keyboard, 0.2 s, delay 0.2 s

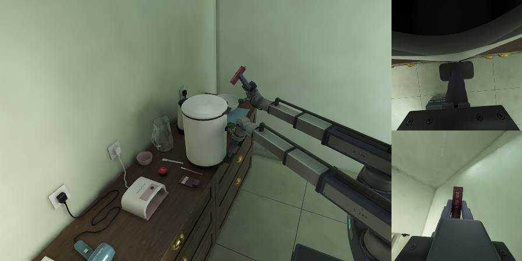R 206 530 1281, -53 -82 -22, -38 0 93, 22. L 149 954 1129, -25 96 13, 47 0 88, 0. Camera 1020, -3 57 82, 100 5 0

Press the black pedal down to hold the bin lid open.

R> f1 x3 L> s1
